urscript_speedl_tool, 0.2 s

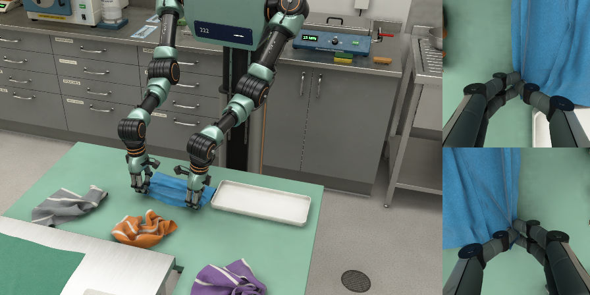R -253 1005 1269, 10 99 -4, -40 0 -92, 0, tips 0 -6 145, 12 3 146, -12 3 146. L -76 1005 1194, -10 99 5, 39 0 92, 0, tips 0 6 145, 12 -3 146, -12 -3 146. Base. Camera 1884, 1 55 84, 100 -1 0

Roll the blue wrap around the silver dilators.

speedl(in_tool([0.007, -0.020, -0.044, -0.01, 0.28, 0.00]), a=5) # right
rq_move(255) # right
set_thumb([0.000, 0.000, 0.000]) # right
set_index([0.000, 0.000, 0.000]) # right
set_middle([0.000, 0.000, 0.000]) # right
speedl(in_tool([0.006, 0.022, -0.043, -0.02, 0.28, 0.03]), a=5) # left
rq_move(255) # left
set_thumb([0.000, 0.000, 0.000]) # left
set_index([0.000, 0.000, 0.000]) # left
set_middle([0.000, 0.000, 0.000]) # left
set_base([0.000, 0.000, 0.00])
